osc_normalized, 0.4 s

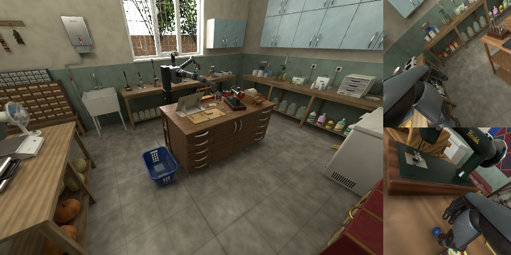R 486 -677 65, 0 0 -100, 35 -94 0, 30, tips 17 23 123, 26 70 125, 6 70 125, -13 40 66. L 618 173 410, 0 0 -100, -100 0 0, 96, tips 17 13 122, 29 -106 123, 6 -107 125, -18 -107 121. Base. Camera -948 -2326 895, 41 74 -53, 86 -50 -2

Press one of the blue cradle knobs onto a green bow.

[0.002, -0.007, -0.058, 0.000, 0.000, 0.000, 0.37, 0.000, 0.000, 0.000, 0.000, 0.000, 0.000, 0.000, 0.000, 0.000, 0.000, 0.000, 0.000, 0.000, 0.000, 0.000, 0.000, 0.000, 0.000, -1.00, 0.000, 0.000, 0.000, 0.000, 0.000, 0.000, 0.000, 0.000, 0.000, 0.000, 0.000, 0.000, 0.000, 0.000, 0.000]
